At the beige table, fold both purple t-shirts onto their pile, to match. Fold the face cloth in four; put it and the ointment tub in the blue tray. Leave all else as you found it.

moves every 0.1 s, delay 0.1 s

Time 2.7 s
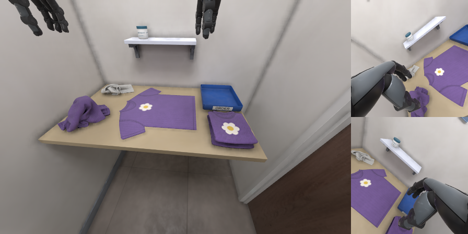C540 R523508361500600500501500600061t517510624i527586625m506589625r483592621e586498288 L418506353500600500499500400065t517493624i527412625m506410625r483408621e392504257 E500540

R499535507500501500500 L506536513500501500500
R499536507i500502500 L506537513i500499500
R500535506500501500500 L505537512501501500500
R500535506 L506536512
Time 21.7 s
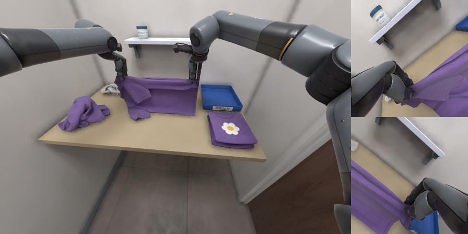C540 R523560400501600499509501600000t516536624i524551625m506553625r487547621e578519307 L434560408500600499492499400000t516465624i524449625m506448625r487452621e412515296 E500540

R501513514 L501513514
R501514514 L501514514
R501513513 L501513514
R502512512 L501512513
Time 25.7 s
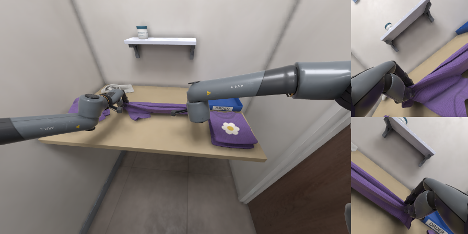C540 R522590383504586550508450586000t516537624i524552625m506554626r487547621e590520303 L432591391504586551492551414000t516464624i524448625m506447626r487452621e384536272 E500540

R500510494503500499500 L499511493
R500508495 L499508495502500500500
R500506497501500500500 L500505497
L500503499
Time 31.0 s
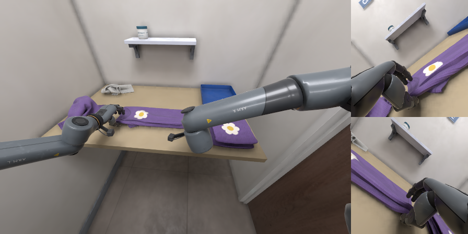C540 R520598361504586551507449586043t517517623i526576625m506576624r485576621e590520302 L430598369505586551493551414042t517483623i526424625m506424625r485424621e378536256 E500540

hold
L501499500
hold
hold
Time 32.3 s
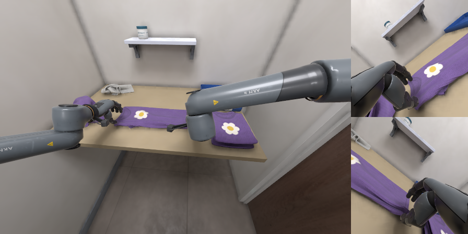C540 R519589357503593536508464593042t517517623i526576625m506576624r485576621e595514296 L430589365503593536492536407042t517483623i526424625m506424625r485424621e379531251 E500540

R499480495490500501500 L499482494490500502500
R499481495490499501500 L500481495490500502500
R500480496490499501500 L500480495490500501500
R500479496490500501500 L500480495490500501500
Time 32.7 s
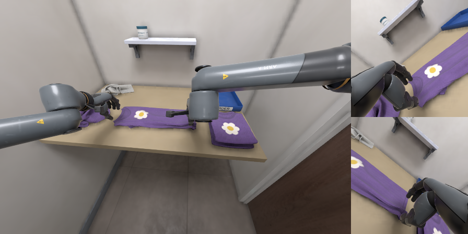C540 R519581354502598522508478597042t517517623i526576625m506576624r485576621e598512292 L430581362502598522491522403042t517483623i526424625m506424625r485424621e380529251 E500540

R500480496490500501500 L500480496490500501500
R500480497491500501500 L499480497490499501500
R500481498492500501500 L500481498491500501500
R500484498492500501500 L500484499493500501500
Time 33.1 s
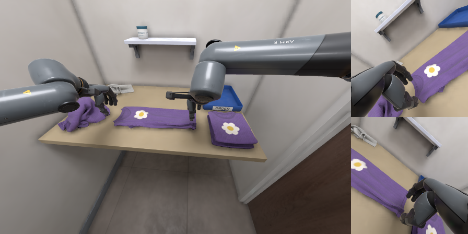C540 R519573352500600509508491599042t517517623i526576625m506576624r485576621e599511290 L429573360501600509491509401042t517483623i526424625m506424625r485424621e381527253 E500540

R500488499494500500500 L500488499495500501500
R500492500496500500500 L500491499496500501500
R499496500 L500495500
hold
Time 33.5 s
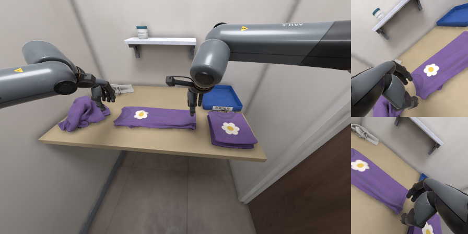C540 R519568351500600500508500600042t517517623i526576625m506576624r485576621e599510290 L430568359500600500491500400042t517483623i526424625m506424625r485424621e382525256 E500540

hold
E498500
E484500
E457500
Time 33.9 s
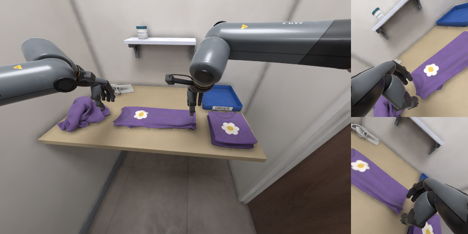C540 R517568352500600500507500600042t517517623i526576625m506576624r485576621e598510292 L428567358500600500492500400042t517483623i526424625m506424625r485424621e381525254 E499540

E423500
E391500
E368500
E358500
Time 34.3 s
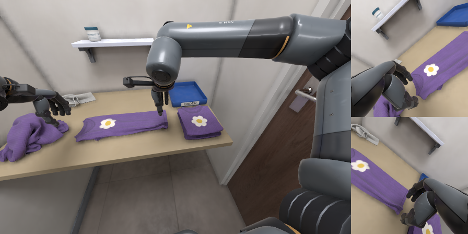C540 R470568348500600500467500594042t517517623i526576625m506576624r485576621e567510324 L385568319500600500532500405042t517483623i526424625m506424625r485424621e383525205 E476540

E360500
E375500
E403500
E439500
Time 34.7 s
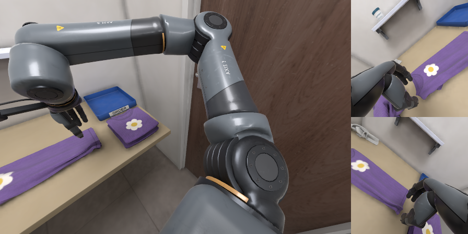C540 R415568313500600500422500563042t517517623i526576625m506576624r485576621e510510344 L358568243500600500577500436042t517483623i526424625m506424625r485424621e416525146 E444540

hold
hold
hold
hold
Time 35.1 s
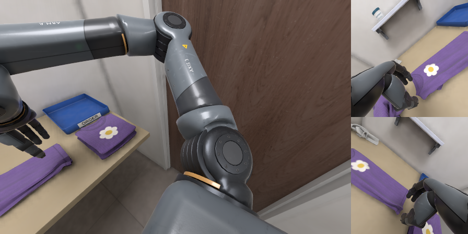C540 R407568303500600500416500554042t517517623i526576625m506576624r485576621e499510344 L358568228500600500583500445042t517483623i526424625m506424625r485424621e426525137 E438540

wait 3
E513503
E540510
E574518
E605526
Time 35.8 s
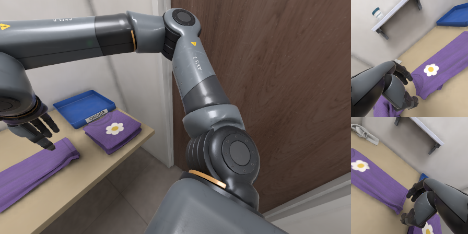C541 R413567311500600500421500561042t517517623i526576625m506576624r485576621e508510345 L358567241500600500578500438042t517483623i526424625m506424625r485424621e418525144 E443541

E626530
E631531
E620529
E594523
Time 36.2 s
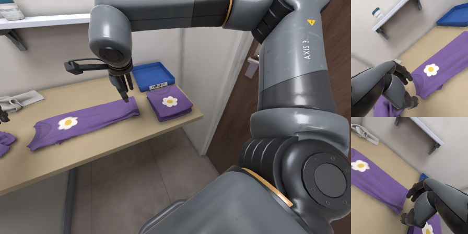C548 R463565347500600500462500592042t517517623i526576625m506576624r485576621e562508329 L380565314500600500537500407042t517483623i526424625m506424625r485424621e385523200 E473548

E558514
hold
hold
hold
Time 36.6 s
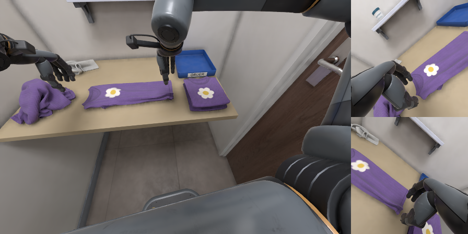C552 R494565355500600500487500599042t517517623i526576625m506576624r485576621e585507311 L405564344500600500512500401042t517483623i526424625m506424625r485424621e380522233 E488552

hold
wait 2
Re499497498
Le501496499
hold
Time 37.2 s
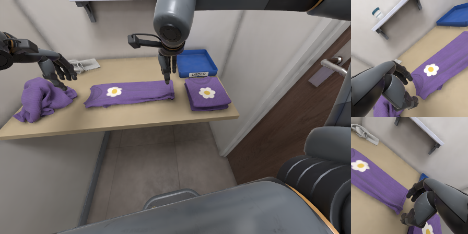C552 R494565355500600500487500599042t517517623i526576625m506576624r485576621e585506311 L405565344500600500512500401042t517483623i526424625m506424625r485424621e380522233 E488552

Re500496501 Le500495500
R501501500e500494502 Le499494500
Re499492502 L500501500e500491500
Re499492502 Le500491500
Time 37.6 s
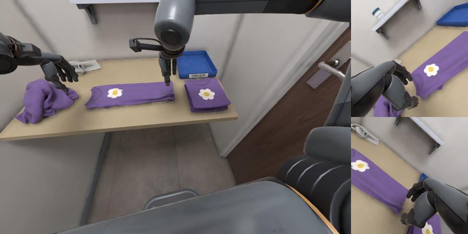C552 R494568355500600500487500599042t517517623i526576625m506576624r485576621e585507311 L405568344500600500512500401042t517483623i526424625m506424625r485424621e380522233 E488552

Re499491503 Le499490500
Re498489504 Le499488500
Re498488504 Le499486500
Re498487504 Le499485501
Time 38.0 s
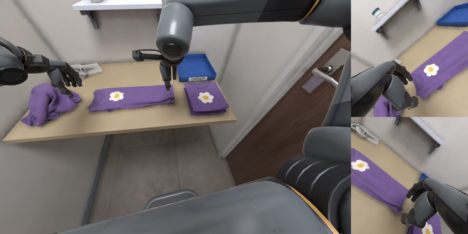C552 R494573355500600500487500599042t517517623i526576625m506576624r485576621e584509312 L405573344500600500512500401042t517483623i526424625m506424625r485424621e379524233 E488552

Re497486504 Le499484501
Re497486505 Le499483501
Re496485505 Le499483502
Re496485505 Le499483502
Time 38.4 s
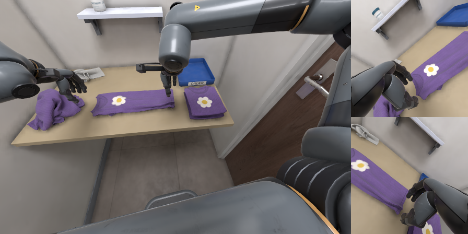C552 R494581355500600500487500599042t517517623i526576625m506576624r485576621e583511314 L405581344500600500512500401042t517483623i526424625m506424625r485424621e379525234 E488552

Re496486505 Le499483503
Re496486506 Le499483503
Re495485506 Le499482504
Re495485506 Le499483504
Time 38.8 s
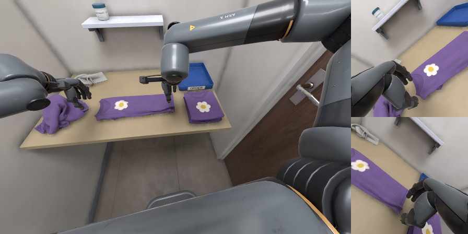C552 R494592355500600500487500599042t517517623i526576625m506576624r485576621e581513317 L405591344500600500512500401042t517483623i526424625m506424625r485424621e378526235 E488552

Re495486506 Le499483504
Re495487506 Le499483505
Re495487506 Le499484505
Re495487506 Le499484505
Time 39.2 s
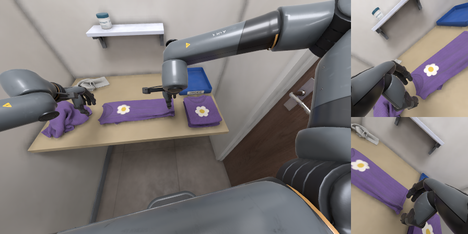C552 R494601355500600500487500599042t517517623i526576625m506576624r485576621e579517319 L405601344499600500512500401042t517483623i526424625m506424625r485424621e378527237 E488552

Re494487506 Le499484506
Re494487506 Le499484506
R500499500e494487506 Le499485506
Re494488506 Le499485506
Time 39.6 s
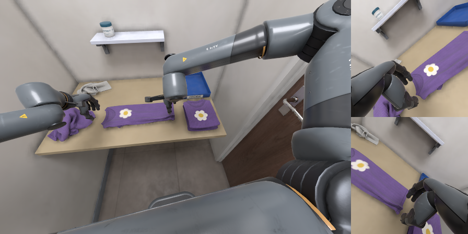C552 R494609355500600500487500599042t517517623i526576625m506576624r485576621e577521321 L405609344499600500512500401042t517483623i526424625m506424625r485424621e378530239 E488552

Re495490505 L500499500e499487505
Re496492504 L501499500500500499500e500490504
Re497494503 Le500492503
Re497495502 Le500493503
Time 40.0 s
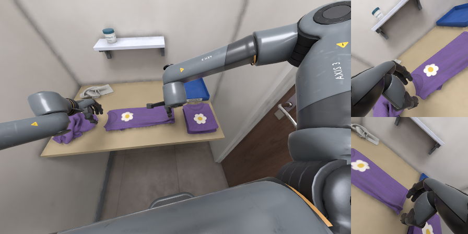C552 R494616355500600500487500599042t517517623i526576625m506576624r485576621e575523323 L405616344500600500512500401042t517483623i526424625m506424625r485424621e377532242 E488552

Re498495502 Le500495502
hold
Re499497501 Le500497501
hold
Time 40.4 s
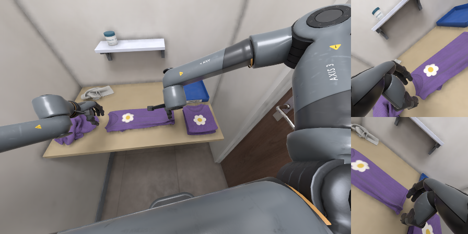C552 R494619355500600500487500599042t517517623i526576625m506576624r485576621e574524324 L405619344500600500512500401042t517483623i526424625m506424625r485424621e377533243 E488552

hold
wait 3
R501499500 L501499501 B500500501
R502499500 L502499501 B500500503
R502499500499501500500 L502499501 B500500506
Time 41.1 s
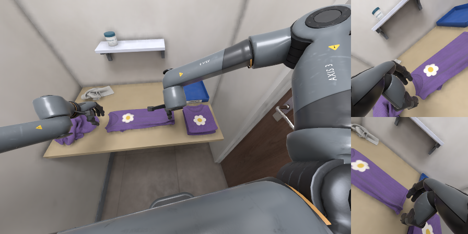C552 R495619355500600500487500599042t517517623i526576625m506576624r485576621e574524324 L406619344500600500512500401042t517483623i526424625m506424625r485424621e377533243 E488552

R503500500 L503499502500501500500 B500500509
R504500500500501500500 L503500503 B500500511
R506500500 L505500504500501500500 B500500513
R508500500500502500500 L508500506500502500500 B500500515
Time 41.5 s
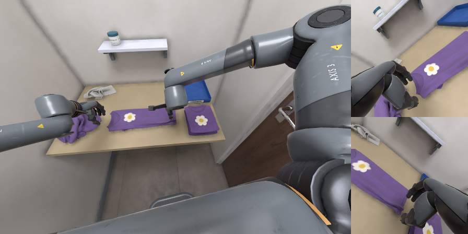C552 R496619355500600500489500599042t517517623i526576625m506576624r485576621e575524324 L406619345500600500511500401042t517483623i526424625m506424625r485424621e377533244 E488552

R511500501500503500500 L510499508500503500500 B500500516
R513500501500503500500 L512499509500503500500 B500500517
R514499500500503500500 L514500510500503500500 B500500519
R515499500500503500500 L515500510500503500500 B500500520
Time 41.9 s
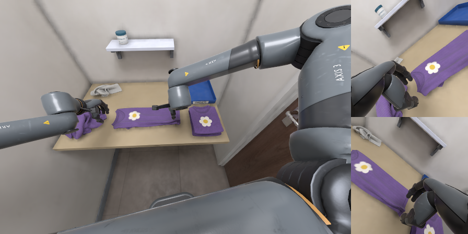C552 R500619355500600500492500600042t517517623i526576625m506576624r485576621e578524323 L411619348500600500507500400042t517483623i526424625m506424625r485424621e378534248 E488552

R516500500500503500500 L516499511500503500500 B500500521
R517500500500504500500 L517499512500504500500 B500500522
R519500500500505500500 L518500512501504500500 B500500523
R519500499500504500500 L519500512501504500500 B500500524
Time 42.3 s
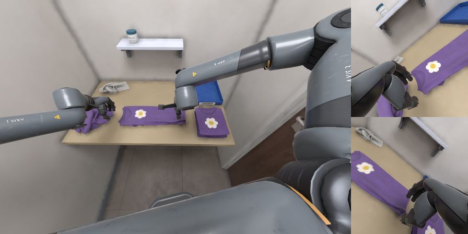C552 R508619355499600500498500600042t517517623i526576625m506576624r485576621e584524320 L418619354500600499501499400042t517483623i526424625m506424625r485424621e379535255 E488552

R520500499500504499500 L520500512500505500500 B500500524
R521500498500505499500 L522499512500505500500 B500500524
R521500498500505500500 L522500512500504500500e509499520 B500500524
R521500498500504500500 L522500512500504500500 B500500524
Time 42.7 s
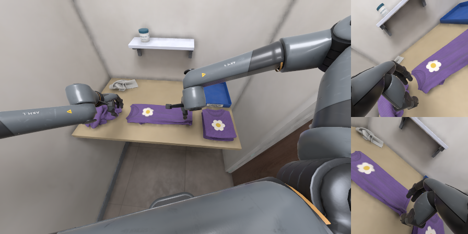C552 R517619355500600500505500600042t517517623i526576625m506576624r485576621e590523317 L427619359500600500495500400042t517483623i526424625m506424625r485424621e382536263 E488552

R521500497500504500500 L522499512500505500500 B500500524
R521500497500505500500 L522500511500505500500 B500500523
R520499497500505500500 L522499511501505500500 B500500522
R520499497500505500500 L522499510501504500500 B500500520
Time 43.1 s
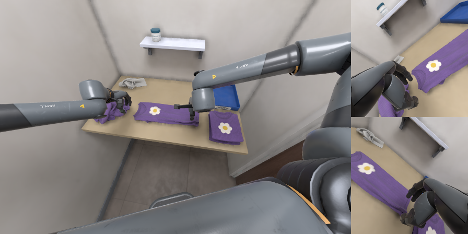C552 R526619354499600500512500599042t517517623i526576625m506576624r485576621e597523312 L437619365500600499487499401042t517483623i526424625m506424625r485424621e386537271 E488552

R519500496500504500500 L522499509500504500500 B500500519
R519500496500504500500 L521500508500504500500 B500500518
R517500496499504500500 L519500507500504500500 B500500517
R515500497500504499500 L517500507500503500500 B500500515
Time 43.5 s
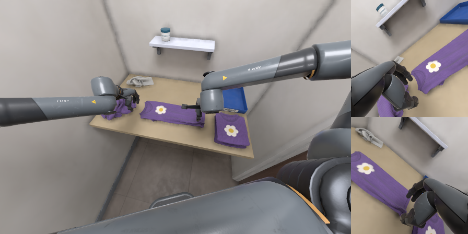C552 R534619352499600500518500598042t517517623i526576625m506576624r485576621e603524306 L446619368500600500481500402042t517483623i526424625m506424625r485424621e390538277 E488552

R514500497500503499500 L516499506500503500500 B500500513
R512500496500503500500 L515500505500503500500e509498510 B500500510
R511500496e507498491 L514500505501503500500 B500500508
R511500497500502500500 L512500504501502500500 B500500506
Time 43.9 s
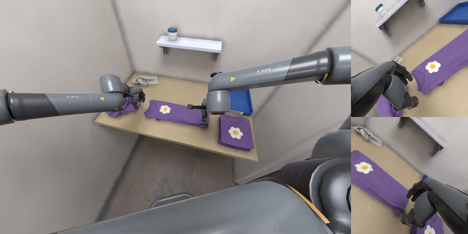C552 R540619350500600500523500597042t517517623i526576625m506576624r485576621e607523302 L453619371500600499477499403042t517483623i526424625m506424625r485424621e394538282 E488552

R508499498500502500500 L509499503500502500500 B500500505
R505500498 L506500502
R504500498500501500500 L505500501500501500500
R504500499 L505500501
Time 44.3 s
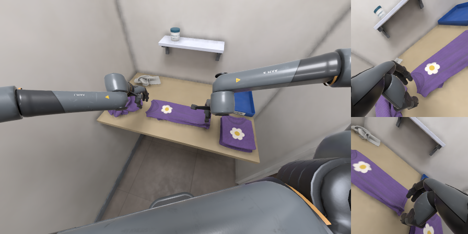C552 R543619350500600500525500597042t517517623i526576625m506576624r485576621e609524300 L456619373500600500475500403042t517483623i526424625m506424625r485424621e396538284 E488552

R503500499 L504499501
hold
R501500500
L500500500500501500500
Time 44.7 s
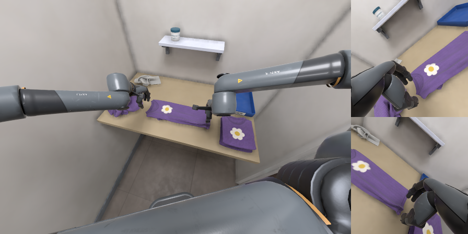C552 R544619349499600500525500597042t517517623i526576625m506576624r485576621e609524299 L457619373500600500474500403042t517483623i526424625m506424625r485424621e396538285 E488552

hold
hold
hold
hold
R498501498499501502500
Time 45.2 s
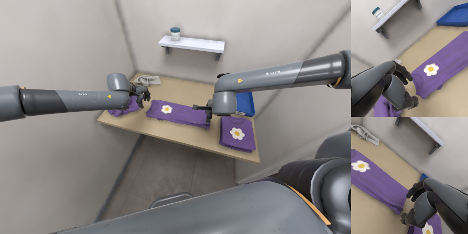C552 R544619349500600500525500597042t517517623i526576625m506576624r485576621e609524299 L458619373500600500473500404042t517483623i526424625m506424625r485424621e396538285 E488552

R495503495497503504500
R492504492496505507500
R489505490494507509500
R486506487492509511500
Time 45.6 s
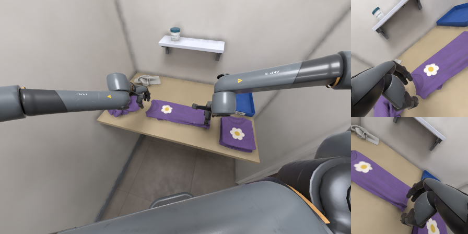C552 R541621347492600496530507595042t517517623i526576625m506576624r485576621e609524299 L458619373500600500473500404042t517483623i526424625m506424625r485424621e396538285 E488552

R483506484491511514500
R479505482489513516500
R476504481487516518500
R473502481485519520500
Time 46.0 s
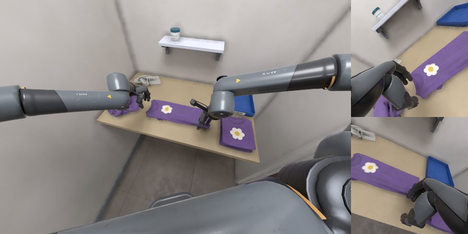C552 R532623339469594485543528586042t517517623i526576625m506576624r485576621e609526300 L458619373500600500473500404042t517483623i526424625m506424625r485424621e396538285 E488552

R470499481483522521500e504510501
R468496482481525522500
R467493485480528523500
R466488489478530524500
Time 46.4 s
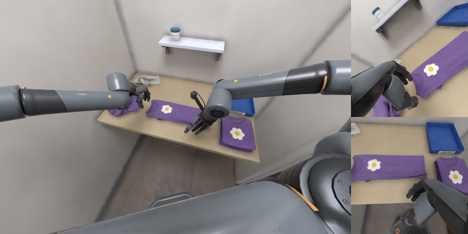C552 R516621331432571481554567551042t517517623i526576625m506576624r485576621e609530302 L458619373500600500473500404042t517483623i526424625m506424625r485424621e396538285 E488552

R465484495476532524500
R466480504476532524500
R468476515477532524500
R470472527479531524500
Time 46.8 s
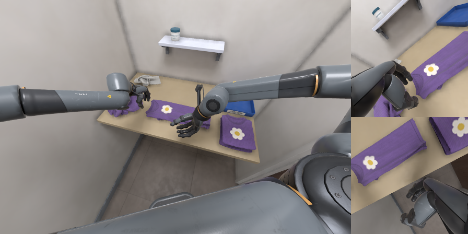C552 R501612333408538501538592498042t517517623i526576625m506576624r485576621e609534303 L458619373500600500473500404042t517483623i526424625m506424625r485424621e396538285 E488552

R474469539481531524500
R480468550483532524500
R488468559484533524500e497508505
R497471566484535524500e497506505
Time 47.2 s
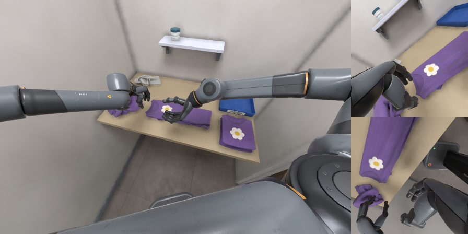C552 R491597354409511539496593464042t517517623i526576625m506576624r485576621e608538306 L458619373500600500473500404042t517483623i526424625m506424625r485424621e396538285 E488552

R507475571484537523500e497507505
R517481574484538521500e495508506
R528488574483539520500
R537496571482540519500
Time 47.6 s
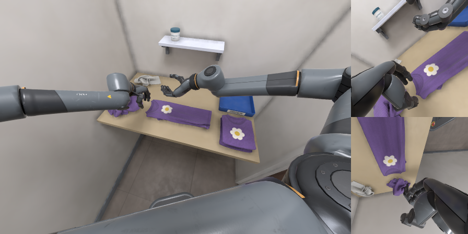C552 R497589383436502576452577458042t517517623i526576625m506576624r485576621e606540308 L458619373500600500473500404042t517483623i526424625m506424625r485424621e396538285 E488552

R546505567481542517500
R553514559480542516500e495507506
R558522550479541515500e497512504
R560532537477539514500e496513504
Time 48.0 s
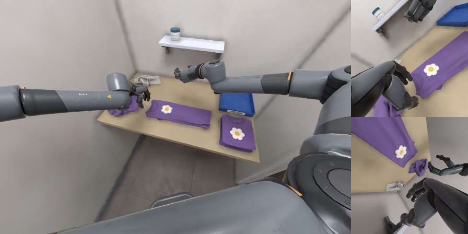C552 R519594411488519597416550480042t517517623i526576625m506576624r485576621e604544310 L458619373500600500473500404042t517483623i526424625m506424625r485424621e396538285 E488552

R560538526476539513500e497511504
R556542514475538511500e495509506
R550544504474535510500e494509504
R541542495474531510500e493510507
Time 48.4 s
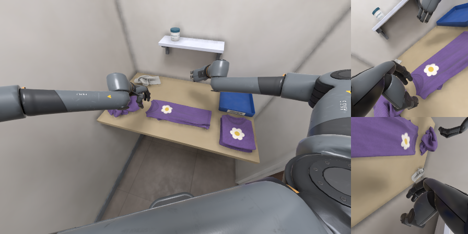C552 R547614419536558573407531521042t517517623i526576625m506576624r485576621e602549313 L458619373500600500473500404042t517483623i526424625m506424625r485424621e396538285 E488552

R528537491475527509500e491507506
R512529490477521509500e487508510
R498520491479516509500
R486513491481510509500
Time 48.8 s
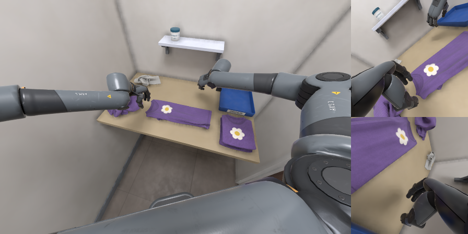C552 R555627415545581538413530539042t517517623i526576625m506576624r485576621e598552315 L458619373500600500473500404042t517483623i526424625m506424625r485424621e396538285 E488552

R476507492483506510500
R470504492484503512500
R466501491485501513500e480504511
R465498489486500513500e481501510
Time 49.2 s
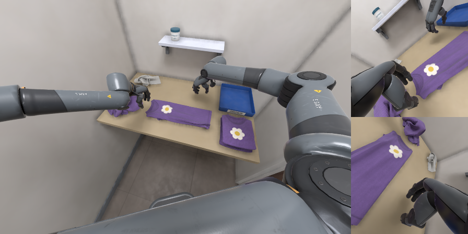C552 R542631409530595510411525538042t517517623i526576625m506576624r485576621e588555322 L458619373500600500473500404042t517483623i526424625m506424625r485424621e396538285 E488552

R464496489487499512500e481502509
R465494489489498512500e483502508
R467493489490498512500e486501505
R470492490491498512500e486502506
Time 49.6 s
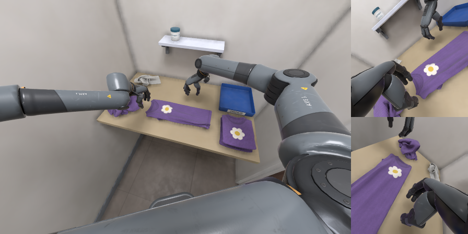C552 R526629404513599493407514533042t517517623i526576625m506576624r485576621e581555325 L458619373500600500473500404042t517483623i526424625m506424625r485424621e396538285 E488552

R473492490492497511500e487501505
R476492491493497509500e489500503
R480492493495498508500e491501504
R484494494496498506500e493502502
